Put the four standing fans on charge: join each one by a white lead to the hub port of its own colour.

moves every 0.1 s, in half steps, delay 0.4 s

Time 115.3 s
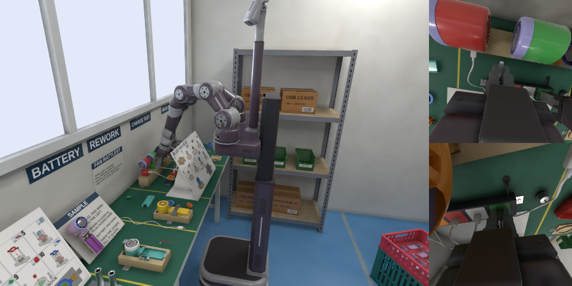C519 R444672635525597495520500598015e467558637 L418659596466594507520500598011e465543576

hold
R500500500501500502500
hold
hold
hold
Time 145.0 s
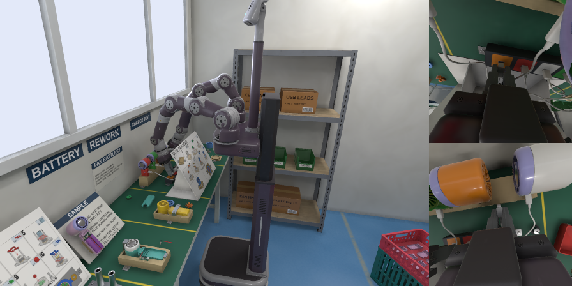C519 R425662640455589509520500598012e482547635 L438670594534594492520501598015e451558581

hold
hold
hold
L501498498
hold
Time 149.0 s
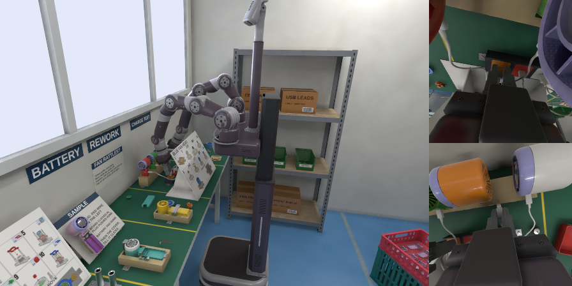C519 R425662640455589509520500598012e482547635 L435670595525597494520501598015e452555581

L502500499
L502502499
L502506499
L502508499
L502512499
L504512499
L504514499
L504518499
L504518499
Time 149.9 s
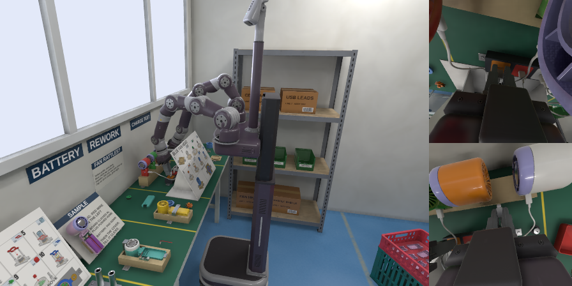C519 R425661640455589509520500598012e481547635 L434671595525597494520501598015e452556581

L506518498
L506520498
L506524498
L506526498
L502498499500500500500
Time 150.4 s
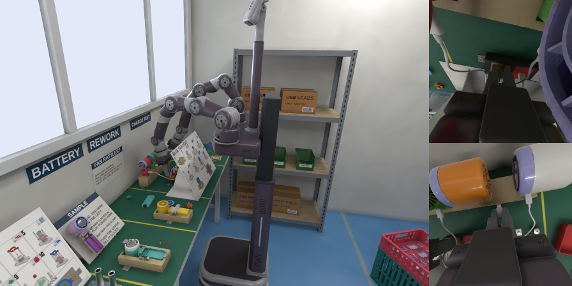C519 R425661640455589509520500598012e481548635 L434672595526596494520501598015e451558581

L502496499
hold
hold
hold
hold
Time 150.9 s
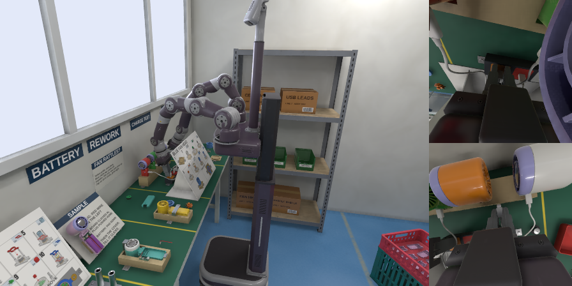C519 R425662640456589509520500598012e481548635 L434673595526596494520501598015e451558581

hold
L502494499
L502492499
L502498499
hold
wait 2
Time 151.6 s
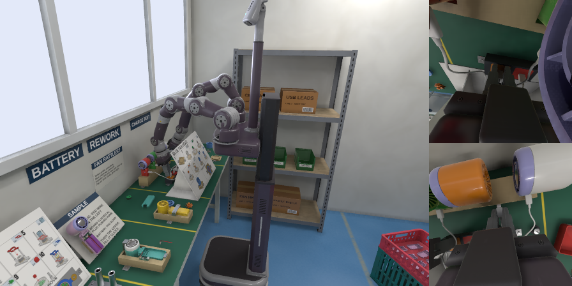C519 R425662640455589509520500598012e482547635 L434672595526596494520501598015e451558581

hold
hold
L502498499500500500513
hold
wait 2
L502494499
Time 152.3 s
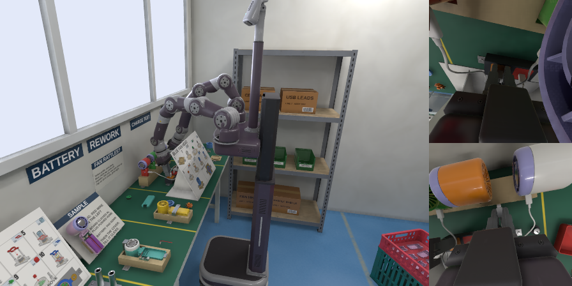C519 R425662640455589509520500598012e482547635 L434672595526596494520501598019e451558581

R501498498499494496500 L501474496
R501498496498486492500 L495446491
R498496492499480488500 L481418478500500500503
R497496488497478484500 L469398465499500504504
R494498487497480484500 L455394455499504523500
R496500485499482488500 L447396447498510542500
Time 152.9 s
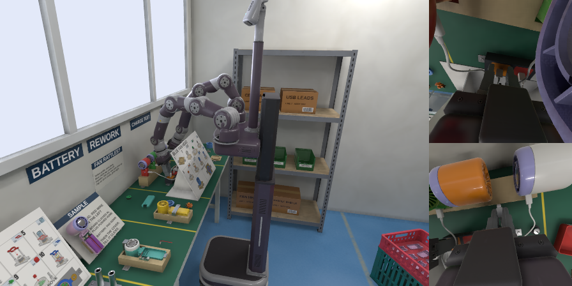C519 R425662640458590507515500599012e481547636 L433667594526596494520501598028e452553580

R499500484498488492500 L445396441500512550500
R502498485499494496500 L448398438503514551504
R504500484 L452398435506518550500
R503500482501502502500 L457400431512520549500
R503500482502508506500 L466404427518522549500
